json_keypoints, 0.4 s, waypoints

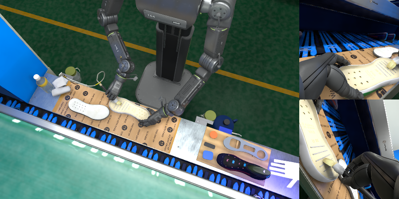R 416 -200 65, 31 -42 -86, 95 15 27, 10, tips 14 28 105, 18 53 105, 4 49 105, -10 45 101, -23 47 92. L 449 4 26, -13 -75 -65, -98 18 -1, 70, tips 14 2 105, 18 -79 106, 4 -81 106, -10 -80 102, -23 -79 90. Base. Camera 781 188 1252, -33 -14 -93, -34 94 -2
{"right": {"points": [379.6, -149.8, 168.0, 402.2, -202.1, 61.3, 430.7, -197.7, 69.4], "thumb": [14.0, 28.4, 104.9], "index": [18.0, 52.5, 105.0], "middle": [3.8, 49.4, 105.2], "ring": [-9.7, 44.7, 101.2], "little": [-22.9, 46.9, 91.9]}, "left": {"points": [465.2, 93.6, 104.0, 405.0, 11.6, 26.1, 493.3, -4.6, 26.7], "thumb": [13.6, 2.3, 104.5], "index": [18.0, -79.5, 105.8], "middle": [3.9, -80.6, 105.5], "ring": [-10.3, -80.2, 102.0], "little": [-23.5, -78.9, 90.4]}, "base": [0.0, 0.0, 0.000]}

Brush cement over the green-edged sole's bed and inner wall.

{"right": {"points": [377.0, -120.6, 166.7, 406.5, -166.3, 59.3, 425.4, -163.5, 65.2], "thumb": [9.0, 48.4, 96.9], "index": [17.4, 39.1, 100.2], "middle": [3.1, 46.9, 103.7], "ring": [-9.7, 41.7, 99.2], "little": [-22.9, 46.8, 91.8]}, "left": {"points": [466.1, 93.2, 102.6, 412.4, 9.8, 25.3, 486.3, -4.0, 25.4], "thumb": [13.3, -13.0, 105.5], "index": [17.9, -70.8, 106.7], "middle": [4.0, -76.6, 105.5], "ring": [-9.6, -77.4, 102.0], "little": [-27.4, -79.1, 90.7]}}
